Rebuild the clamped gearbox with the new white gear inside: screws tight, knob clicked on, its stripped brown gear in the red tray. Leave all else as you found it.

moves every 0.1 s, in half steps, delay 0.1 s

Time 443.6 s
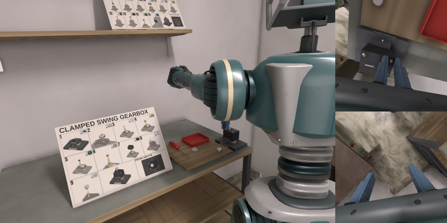C518 R656590479500600500400500504070e713512435 L574611504500600500444500583014e511532471

hold
L500500500500452500493
L500500500500406500500
Re498500500 L500502500500384498500e502494500
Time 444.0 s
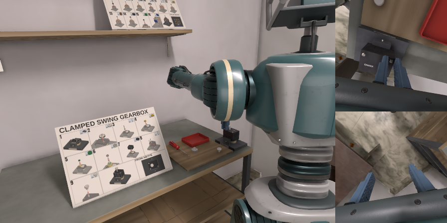C518 R656590478500600500400500504070e713512435 L574611504500600500435500576010e511532471

L500502500500382498500
L500500500500382498500
L500500500500384498500
L500500500500384498500
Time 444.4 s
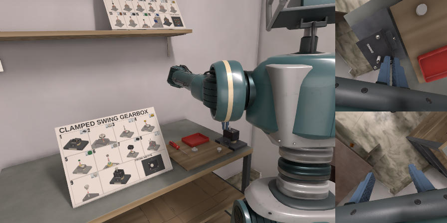C518 R656589479500600500400500504070e713512435 L574611504500600500400500491007e511531471

L500500500500384498500
L500500500500386498500e502492500
L500502500500384500500
L500502500500384500500
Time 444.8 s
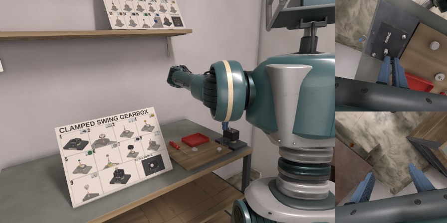C518 R656590479500600500400500504070e713512435 L574611504500600501433501426007e511530471

L500502500500384498500
L500502500500384498500
L500502500500384498500e504494502
Re500502502 L500502500500384498500
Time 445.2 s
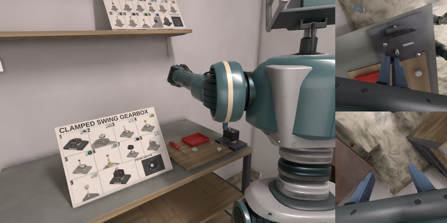C518 R656589478500600500400500504070e713512434 L574611504500600500511500401007e511530471

L500502500500384498500
L500502500500382500500
L500502500500384500500e506492502
L500502500500384498500
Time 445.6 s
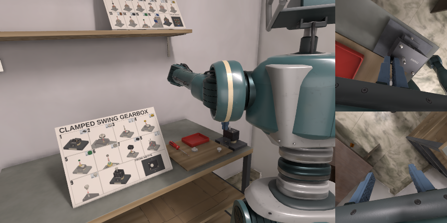C518 R656590478500600500400500504070e713513435 L574611504500600500582500442007e512529471

L500502500500384498500
L500502500500384498500
L500502500500382500500
L500502500500384500500e508488501
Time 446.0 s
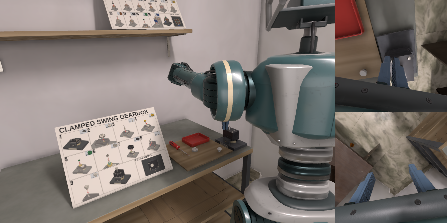C518 R656590478500600500400500504070e713513435 L574611504500600501594499534007e512528471

L500502500500384498500
L500502500500384498500
L500500500500384498500
L500500500500384498500
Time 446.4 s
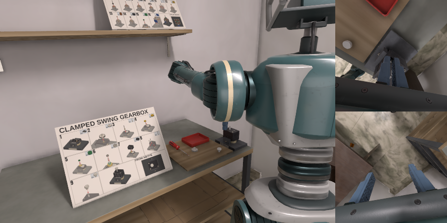C518 R656590478500600500400500504070e713513435 L574611504500600501547499588007e513526471

L500500500500390498500
L500502500500430500500
L500502500498482500507
L500502500498544500500e502496500
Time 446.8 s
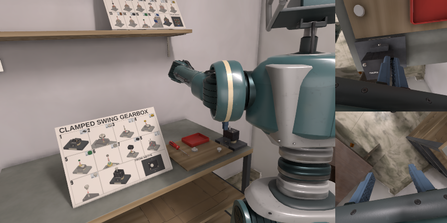C518 R656589478500600500400500504070e713513435 L574611504500600501478499597007e513525471

L500500500500590500500
L498500500500612502500
L498500500500618502500
L500500500500616502500
